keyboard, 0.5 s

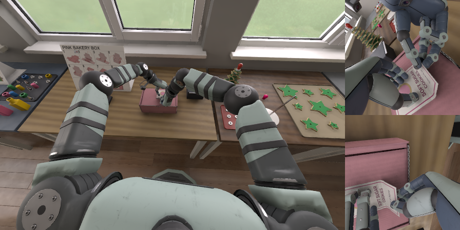R -62 548 455, -58 53 62, 3 77 -64, 0, tips 14 31 104, 21 43 106, 5 40 104, -8 36 48. L -65 564 508, 0 100 -5, -100 0 -6, 30, tips 14 -17 104, 18 -60 105, 4 -60 105, -11 -61 102. Base. Head 7 58. Camera 661, 0 85 53, 100 0 0

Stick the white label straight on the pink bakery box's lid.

R> d1 r8 w4 thumb 1 -7 1 index 2 7 2 middle 0 4 1 L> x1 middle -1 -1 0
